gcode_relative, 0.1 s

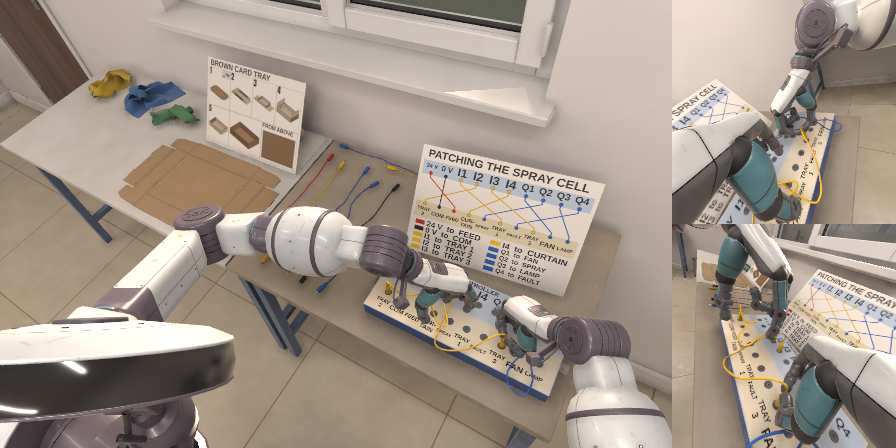R 655 -270 81, -14 18 -97, 71 70 3, 0, tips 24 45 133, 28 65 136, 9 56 78. L 620 -142 146, -10 -10 -99, -71 70 0, 49, tips 21 -11 153, 22 -106 155, 9 -55 93. Base. Camera 165 -299 1084, 46 43 -78, 54 -83 -14

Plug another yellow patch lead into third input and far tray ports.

T2 G91 G1 X0.0 Y0.0 Z0.0 A0.0 B0.0 C0.0 S49.3
